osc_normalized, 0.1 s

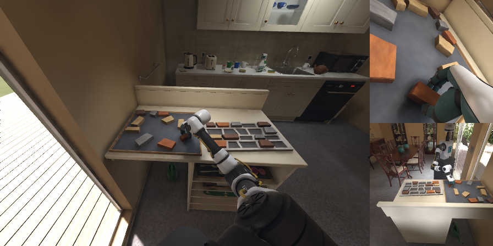R 523 -428 913, -1 0 -100, 100 -4 -1, 28, tips 15 27 124, 24 70 125, 6 70 125, -10 40 63, -21 39 57. Base. Head -38 36. Camera 78 -59 1463, 62 -49 -61, -61 -79 2

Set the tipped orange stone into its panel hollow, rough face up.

[0.000, -0.003, 0.071, 0.000, 0.000, 0.000, 0.73, 0.000, 0.000, 0.000, 0.000, 0.000, 0.000, 0.000, 0.000, 0.000, 0.000, 0.000, -0.009, 0.000, 0.000, 0.000, 0.000, 0.000, 0.000, 0.000, 0.000]
